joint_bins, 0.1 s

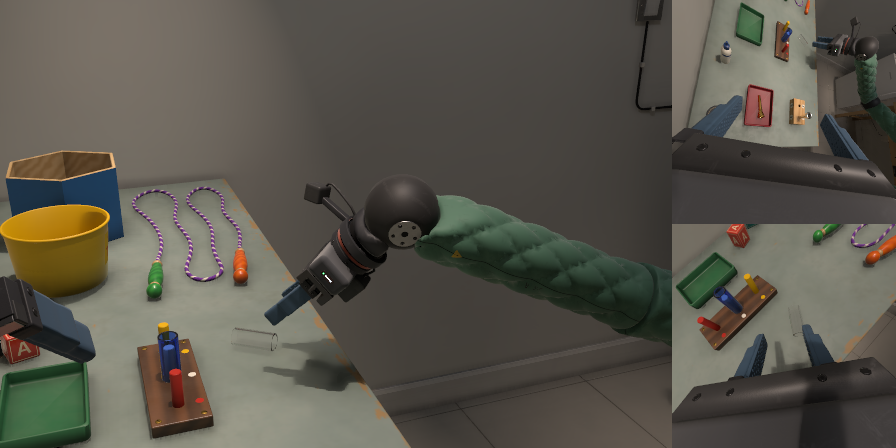R joints 40 44 -30 105 -141 72 26, 907 -338 86, 72 11 -68, 14 -99 0, 50. L joints 59 42 -34 105 -87 82 7, 807 171 292, 22 -72 -66, -75 -56 36, 110. Torso joints 584. Camera 472 396 518, 41 -84 -35, -90 -44 -1

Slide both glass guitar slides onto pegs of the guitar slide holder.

126 130 129 129 129 127 128 116 128 128 128 128 128 128 128 255 128
